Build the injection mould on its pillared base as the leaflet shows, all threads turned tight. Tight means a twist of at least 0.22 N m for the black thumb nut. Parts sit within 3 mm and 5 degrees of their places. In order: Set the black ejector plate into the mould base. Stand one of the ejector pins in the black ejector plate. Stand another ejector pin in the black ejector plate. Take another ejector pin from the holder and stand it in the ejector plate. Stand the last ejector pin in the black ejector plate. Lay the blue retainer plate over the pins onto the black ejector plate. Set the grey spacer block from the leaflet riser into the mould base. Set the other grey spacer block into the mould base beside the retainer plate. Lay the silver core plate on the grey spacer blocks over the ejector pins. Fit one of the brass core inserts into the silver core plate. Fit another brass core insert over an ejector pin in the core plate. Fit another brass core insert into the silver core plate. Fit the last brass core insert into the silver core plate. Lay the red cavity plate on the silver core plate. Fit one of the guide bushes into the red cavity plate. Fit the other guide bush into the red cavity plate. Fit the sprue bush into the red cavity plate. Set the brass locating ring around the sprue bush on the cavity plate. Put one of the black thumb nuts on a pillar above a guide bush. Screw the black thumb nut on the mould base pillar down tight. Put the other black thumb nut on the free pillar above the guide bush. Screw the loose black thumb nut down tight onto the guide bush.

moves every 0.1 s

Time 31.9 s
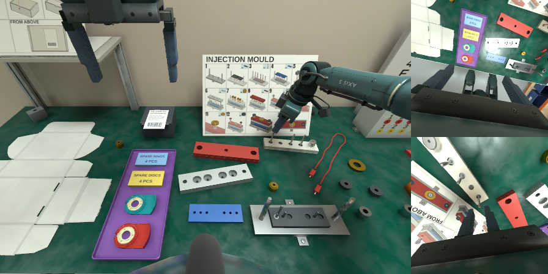C543 R560610380479597512451500413024e594541303 L472535322501600499600499500110e407493287 E500543

R500512501
R500516500
R500516500e496505502
R500515500
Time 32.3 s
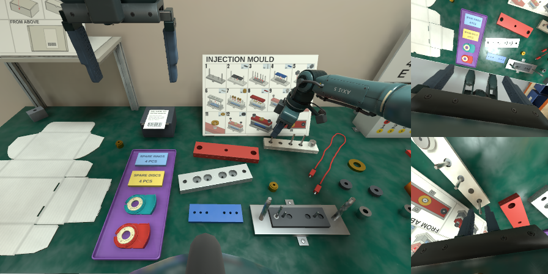C543 R560616380479597512451500413024e592543303 L472535322501600499600499500110e407493287 E500543

R500512500
R500508499
hold
hold
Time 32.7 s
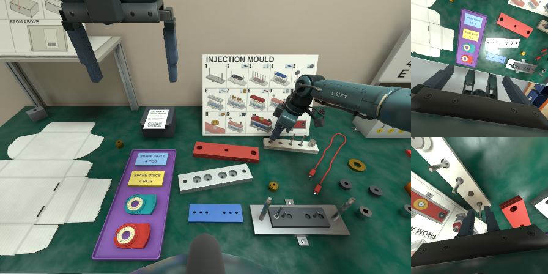C543 R560619380479597512451500413024e591545303 L472535322501600499600499500110e407493287 E500543

R500500500500501500476
hold
hold
hold
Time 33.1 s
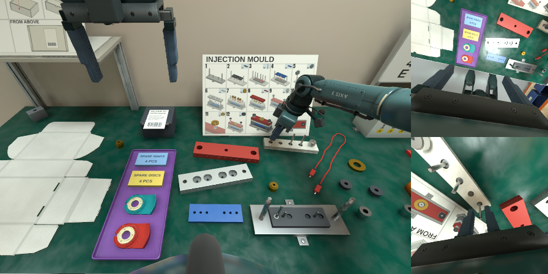C543 R560619380479597512450500414024e592545303 L472535322501600499600499500110e407493287 E500543

hold
hold
hold
hold
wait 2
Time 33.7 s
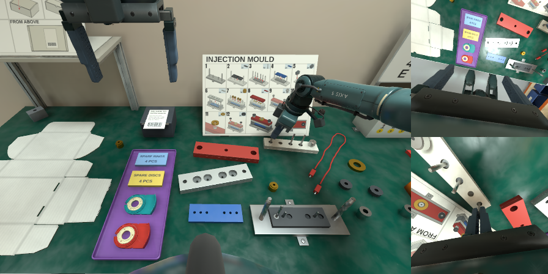C543 R560619380479597512450500413005e592545303 L472535322501600499600499500110e407493287 E500543

R500490500
R500479499500498500500
R499468491500492500500
R499464479499485500500
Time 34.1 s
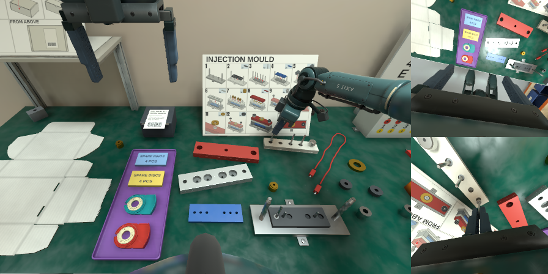C543 R560611378478597511454500411005e594541302 L472535322501600499600499500110e407493287 E500543

R499468462499478500500
R498477447499473500500
R498487438499470501500
R498493435499469501500e533493470
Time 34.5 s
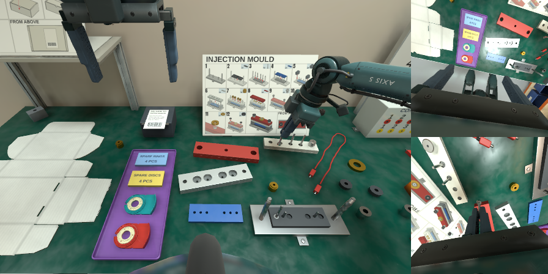C543 R559601359476597503488501401005e608534292 L472535322501600499600499500110e407493287 E500543

R498498434499469500500e529495470
R498500434499469500500e525497471
R498504434498470500500
R498507437499473501500
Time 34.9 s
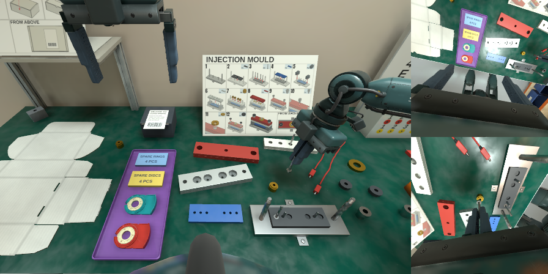C543 R559601332477597493532501405005e619533279 L472535322501600499600499500110e407493287 E500543

R499513441499481500500
R499518449499489500500
R499521466
R499520483
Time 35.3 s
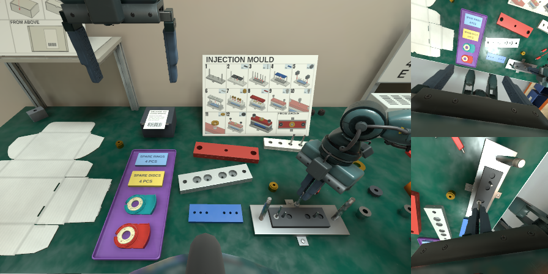C543 R558607312479597489549501413005e625536270 L472535322501600499600499500110e407493287 E500543

R500513494
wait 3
R500500500
hold
hold
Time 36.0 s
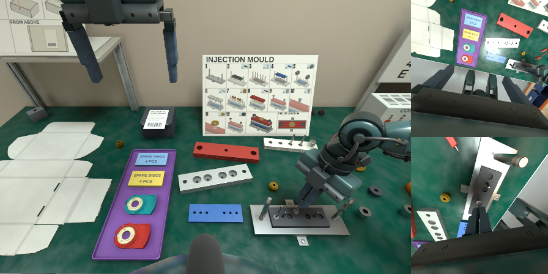C543 R558611310479597488549500413005e626538270 L472535322501600499600499500110e407493287 E500543

R495501497
R490502495
R490504495
R493506497e497498505
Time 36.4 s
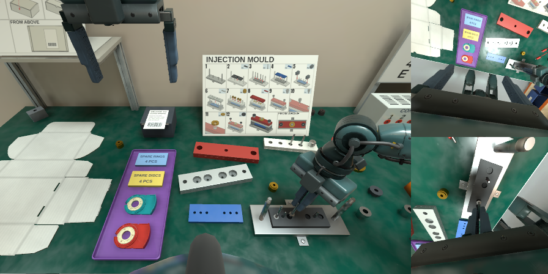C543 R555612308479597488549500413005e625538271 L472535322501600499600499500110e407493287 E500543

R496507498
R499507500501500499500
R501507500
R500507500500500500500
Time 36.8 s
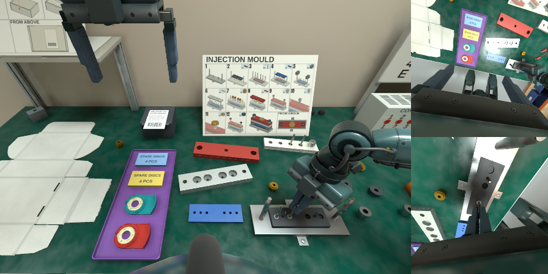C543 R554615308479597489549500413005e624538273 L472535322501600499600499500110e407493287 E500543

hold
hold
hold
R500503500500500500513
hold
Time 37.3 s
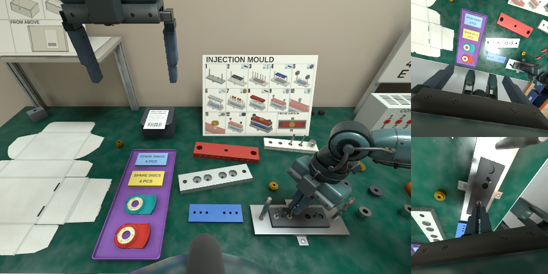C543 R554615308479597489549500413011e624538273 L472535322501600500600499500110e407493287 E500543

hold
hold
R500494499
R500485499
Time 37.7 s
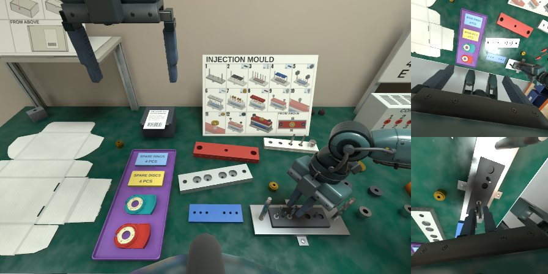C543 R554614308479597488549500413018e624538273 L472535322501600499600499500110e407493287 E500543

R501475504501501499500
R504469511501504498500
R508472525501507497500
R514481544502510496500
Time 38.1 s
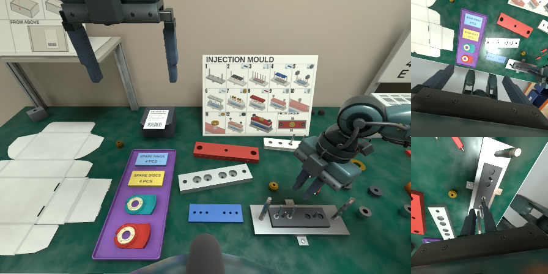C543 R557603315482598492543500410018e624535272 L472535322501600500600499500110e407493287 E500543

R519490558502513495506e486490521
R521497562502515494500
R521502562503515493500
R521505562502515492500
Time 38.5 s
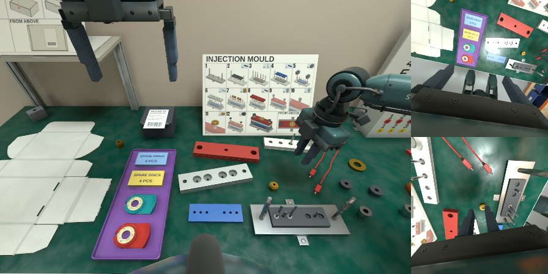C543 R565601341489599497523500403024e617532282 L472535322501600500600499500110e407492287 E500543

R522507562502515492500
R521507562502514493500
R520509558502512494500
R518511554501509495500
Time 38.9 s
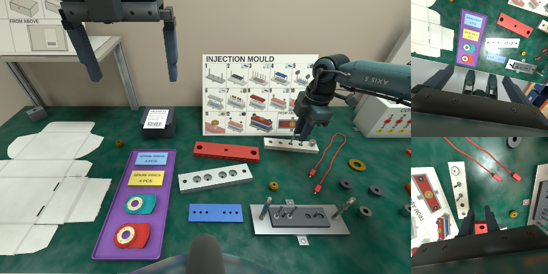C543 R574604366498600499504500400024e604534295 L472535322501600500600499500110e407492287 E500543

R515513546501505497500
R511514533501502498500
R507513519
R503509508
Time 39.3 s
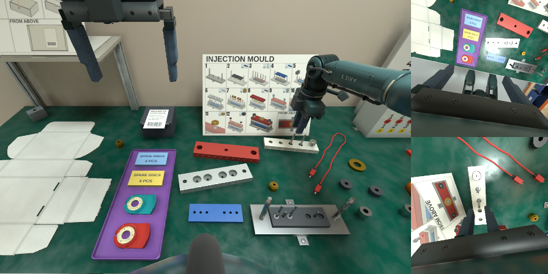C543 R578609378500600500500500400024e590540304 L472535322501600500600499500110e407492287 E500543

hold
hold
hold
hold
R500506500
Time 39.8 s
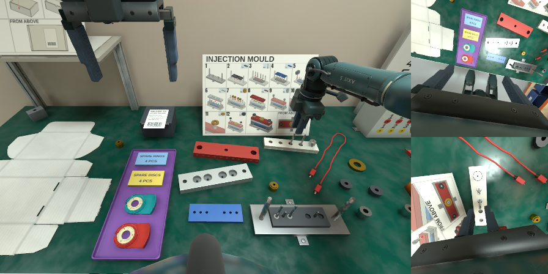C543 R578610378500600500501500400024e589541305 L472535322501600499600499500110e407492287 E500543

R499513500
R499517500
R500517500
R501516500
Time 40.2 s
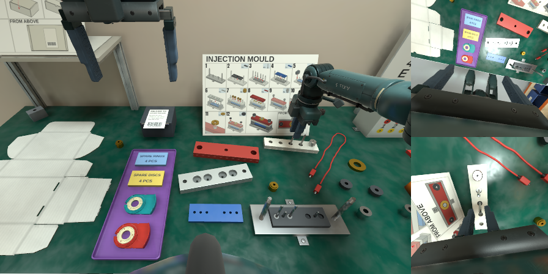C543 R578615378500600500501500400024e588544305 L472535322501600499600499500110e407492287 E500543

R500513500
R499508500
hold
hold
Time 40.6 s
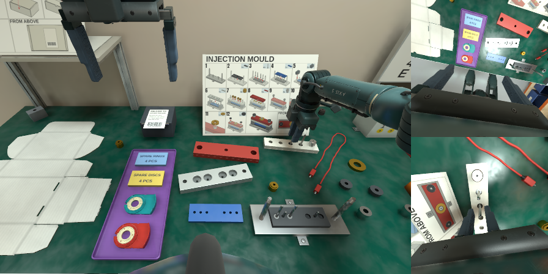C543 R578620378500600500501500400024e587546305 L472535322501600499600499500110e407492287 E500543

R500500500500500500476
hold
hold
hold
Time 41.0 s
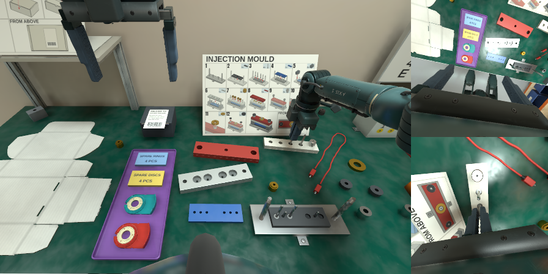C543 R578620378500600500501500400005e587546305 L472535322501600499600499500110e407492287 E500543

hold
hold
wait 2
R500490500
R500479499
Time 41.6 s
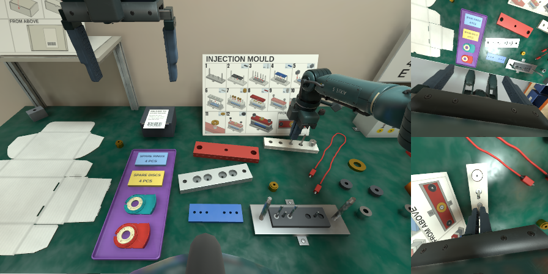C543 R578617378500600500501500400005e588545305 L472535322501600499600499500110e407492287 E500543

R499468491e519475492
R497464481
R495469466500501500500
R493479454
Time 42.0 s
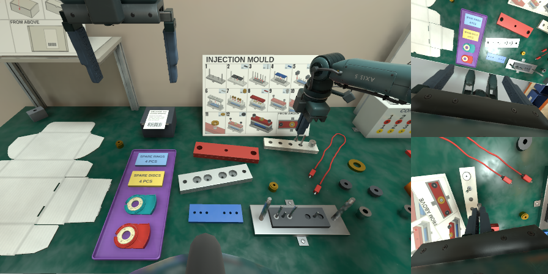C543 R576605370501600501500501400005e599535300 L472535322501600499600499500110e407493287 E500543

R491487445
R490492441
R489497438
R489500437
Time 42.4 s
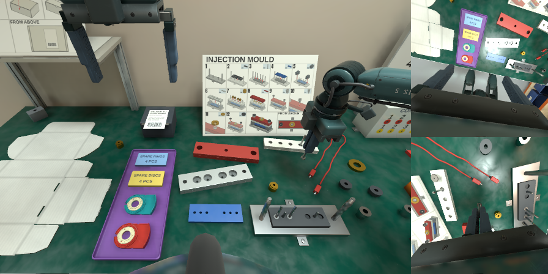C543 R572601343501600501500501400005e614531285 L472535322501600499600499500110e407493287 E500543

R489501437499501501500e525499468
R490503437e521499469
R490506440
R490510444
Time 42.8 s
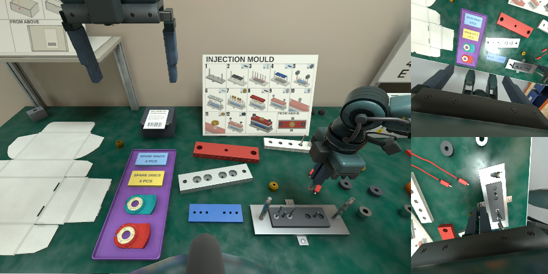C543 R568603318500600501499501400005e624531272 L472535322501600499600499500110e407493287 E500543

R493512457
R496516473
R498513487
hold
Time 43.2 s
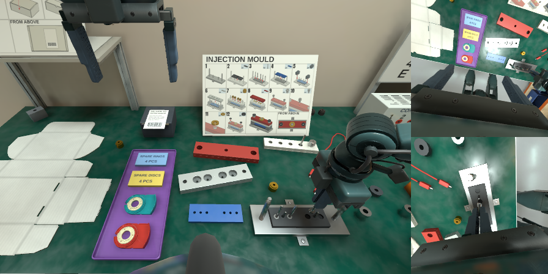C543 R566608308500600500499500400005e627534267 L472535322501600499600499500110e407493287 E500543

hold
hold
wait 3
R498505500
R497510500500500499500
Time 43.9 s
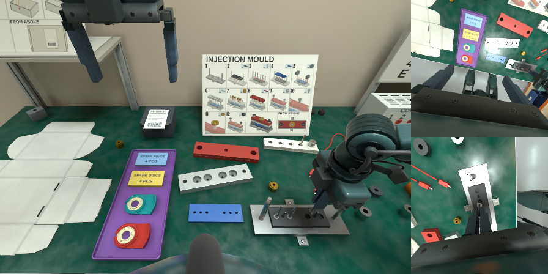C543 R566608308500600500499500400005e626534268 L472535322501600500600499500110e407493287 E500543

R499513499
R500512499
R502510499
R502508500
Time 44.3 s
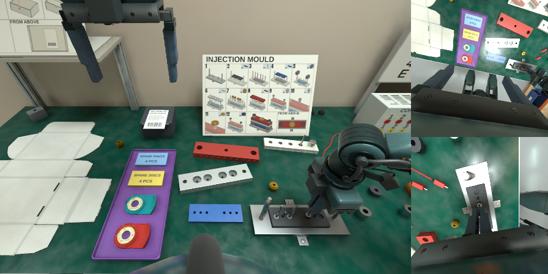C543 R565613308501600500499500400005e626535269 L472535322501600499600499500110e407493287 E500543

R501507500
R500506500
R500504500
hold
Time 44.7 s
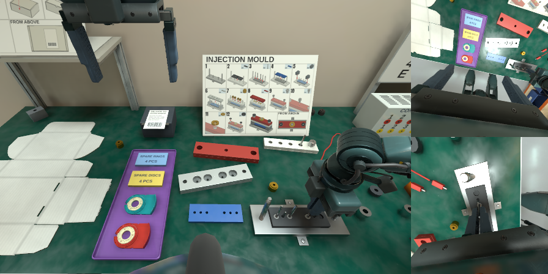C543 R566615308501600501499501400005e626536269 L472535322501600500600499500110e407493287 E500543

hold
R500502500500500500513
hold
hold
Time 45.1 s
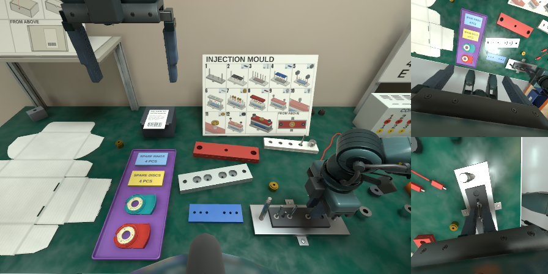C543 R566616308501600500499500400015e626536269 L472535322501600499600499500110e407493287 E500543

hold
R500498500
R500490500
R500479501
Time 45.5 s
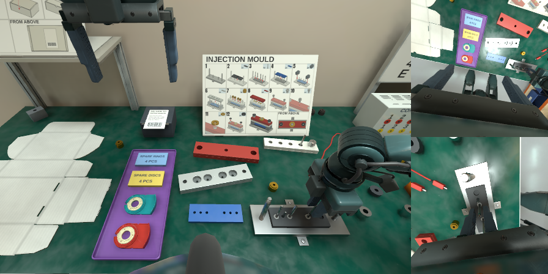C543 R566614308501600500499500400018e626536269 L472535322501600499600499500110e407493287 E500543

R501468504e503487494
R502464510
R508469528
R514479546499500500506
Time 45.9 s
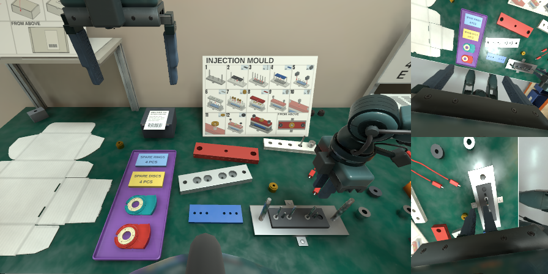C543 R568601316501600501499501400018e626532268 L472536322501600500600499500110e407493287 E500543

R518491558
R518503561e483495527
R518511561500499500500
R519513561
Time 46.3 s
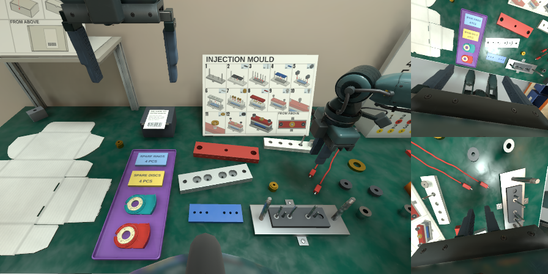C543 R576601341500600499500499400024e619530279 L472535322501600500600499500110e407493287 E500543

R519516561
R519517560
R517516557
R516514553
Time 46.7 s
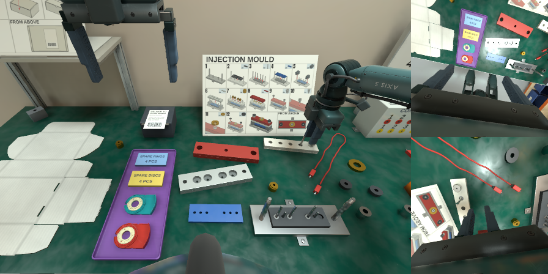C543 R583607365500600499500499400024e607535293 L472535322501600500600499500110e407493287 E500543

R513511543
R510509531501499500500
R506505517
R502503507
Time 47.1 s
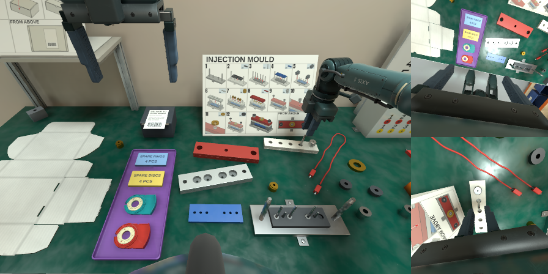C543 R586610376499600499501499400024e593541303 L472535322501600500600499500110e407493287 E500543

hold
hold
R501500500
hold
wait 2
